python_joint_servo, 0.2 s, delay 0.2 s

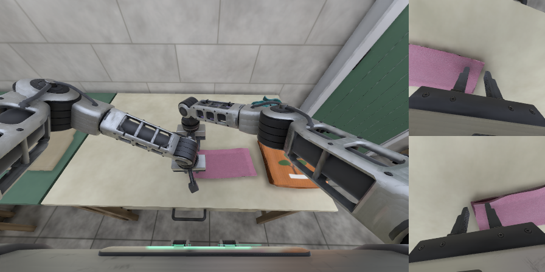R joints 67 -7 -94 47 83 -80 -126, 449 52 817, -18 0 -98, 2 -100 0, 37. L joints 79 19 -120 110 56 -65 105, 345 52 816, 17 0 -98, -2 100 0, 34. Torso joints 470. Base. Head 0 52. Camera 115 0 1336, 62 0 -79, 0 -100 0
right.servo_j([1.174, -0.120, -1.649, 0.817, 1.442, -1.388, -2.203])
right.gripper.move(0.037)
left.servo_j([1.384, 0.336, -2.099, 1.916, 0.976, -1.134, 1.829])
left.gripper.move(0.034)
torso.move(0.470)
base.move(0.000, 0.000, 0.000)
head.move(0.001, 0.907)

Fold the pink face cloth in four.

right.servo_j([1.146, -0.115, -1.658, 0.824, 1.425, -1.364, -2.194])
left.servo_j([1.349, 0.328, -2.113, 1.894, 0.940, -1.122, 1.840])
